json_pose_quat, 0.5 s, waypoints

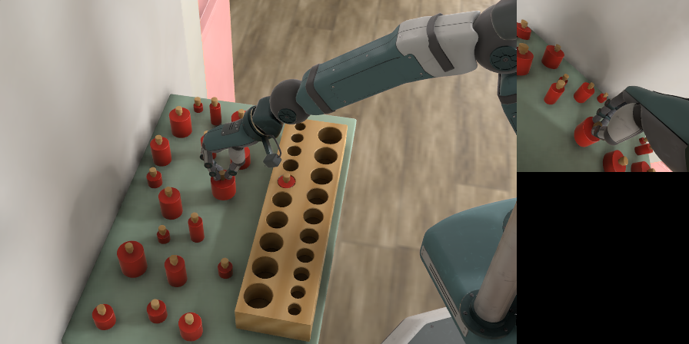R 349 520 75, 4 6 -100, 51 86 8, 5, tips 15 36 124, 25 55 125, 7 56 125. Base. Camera -516 673 1062, 64 -17 -75, -27 -96 -2
{"arm": {"position": [0.349, 0.520, 0.075], "rotation": [0.010, 0.262, 0.964, 0.036], "gripper": 0.005, "thumb": [0.015, 0.036, 0.124], "index": [0.025, 0.055, 0.125], "middle": [0.007, 0.056, 0.125]}, "base": [0.000, 0.000, 0.000]}

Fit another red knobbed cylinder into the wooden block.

{"arm": {"position": [0.367, 0.432, 0.130], "rotation": [0.011, 0.317, 0.947, 0.037], "gripper": 0.000, "thumb": [0.016, 0.048, 0.120], "index": [0.023, 0.049, 0.123], "middle": [0.006, 0.051, 0.123]}}
